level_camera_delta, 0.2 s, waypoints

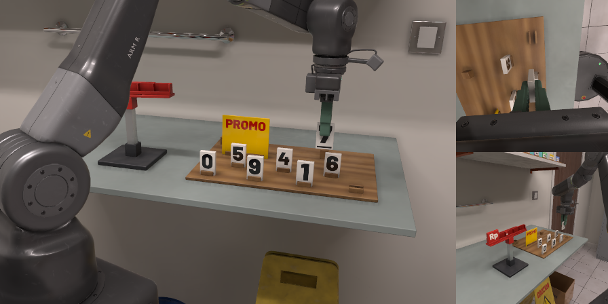R 208 280 935, 1 100 0, -25 0 -97, 9. Camera 419, 1 34 94, 100 -2 0

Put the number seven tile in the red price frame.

R454476517500500500491
